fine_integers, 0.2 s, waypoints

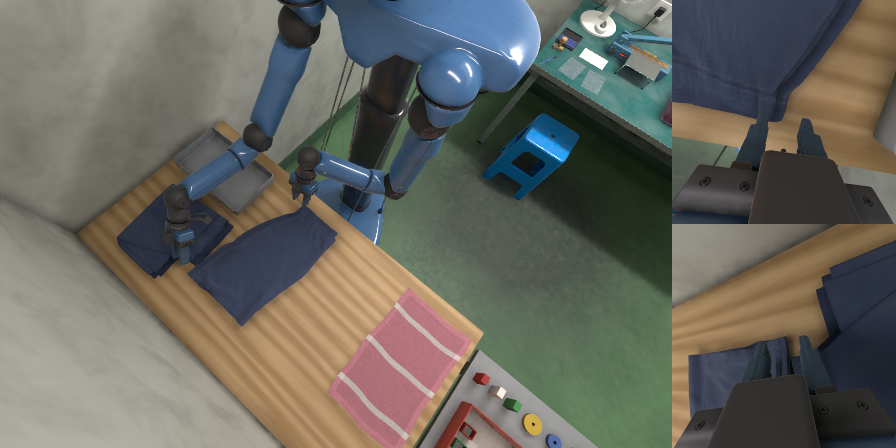R 728 -179 86, 56 29 -78, 0 -94 -35, 36. L 299 -28 76, 23 3 -97, 0 -100 -3, 37. Base. Camera 672 341 1178, -32 -18 -93, -64 77 8
72828,-17898,8622,-26716,1473,-8137,3624,29901,-2847,7580,-30910,22,-3541,3689,0,0,0

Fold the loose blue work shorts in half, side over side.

71719,-18907,11265,-27449,1177,-8357,4024,29485,-2254,10115,-31083,-35,-4246,3989,-5,-10,-4
